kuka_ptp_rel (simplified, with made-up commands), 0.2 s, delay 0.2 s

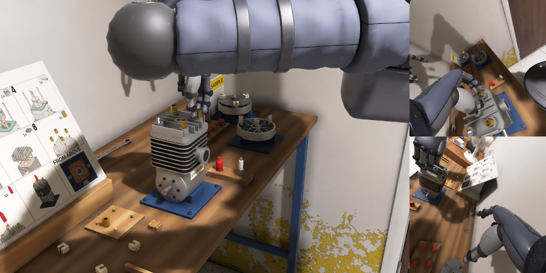R joints 106 57 -112 75 130 -60 -55, 600 -325 1093, 0 0 -100, 48 88 0, 96, tips 15 -12 123, 24 104 125, 7 106 125, -10 40 66, -21 39 59. L joints 89 24 -99 101 107 -49 -33, 431 -47 1016, 0 1 -100, 21 98 1, 19, tips 15 -30 124, 24 -64 126, 6 -64 125, -10 -40 66, -22 -39 60. Torso joints 760. Base. Camera 175 841 1380, 24 -88 -42, -97 -25 -1

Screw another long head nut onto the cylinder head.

R: PTP_REL {A1 0.29, A2 -0.14, A3 0.06, A4 -0.21, A5 0.04, A6 -0.38, A7 0.16}
L: PTP_REL {A1 -0.64, A2 0.54, A3 1.33, A4 5.05, A5 -17.82, A6 -3.80, A7 27.26}
L: GRIP(19.4)
SET_torso({t1 -3.4})
